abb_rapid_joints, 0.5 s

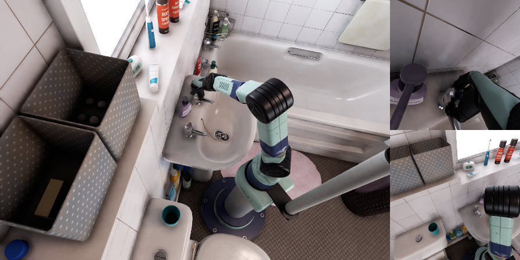R joints 137 -22 136 116 44 14 -31, 519 46 877, 0 0 -100, 100 -4 0, 40, tips 17 17 124, 22 73 125, 4 71 125, -12 67 122, -28 69 109. Camera -80 515 1880, 38 -30 -88, -54 -84 5
MoveAbsJ [137.2,-22.1,136.3,116.2,44.3,14.0,-31.4], vmax, fine, tool0;
g_MoveTo 39.7;
Set_thumb [16.5,17.2,124.2];
Set_index [21.6,72.9,125.3];
Set_middle [4.0,70.9,124.6];
Set_ring [-12.4,66.6,121.8];
Set_little [-27.8,68.5,109.1];

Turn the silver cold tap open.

MoveAbsJ [154.3,-24.5,143.4,110.8,69.4,40.4,-93.5], vmax, fine, tool0;
g_MoveTo 25.2;
Set_thumb [15.7,34.5,121.2];
Set_index [20.2,61.4,123.7];
Set_middle [4.0,66.9,123.6];
Set_ring [-12.4,66.5,121.8];
Set_little [-27.7,68.9,109.1];
